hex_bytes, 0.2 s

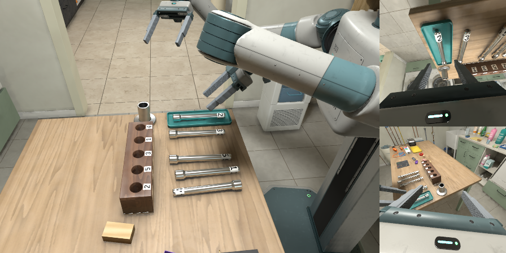R -97 409 973, -33 52 -79, -88 13 45, 128. L 76 562 816, -68 73 -7, 10 0 -100, 75. Camera 654, 1 65 76, 100 -1 0

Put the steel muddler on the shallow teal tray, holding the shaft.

7FF7FD7FC8008008000008137FC7337F181E7EF69A
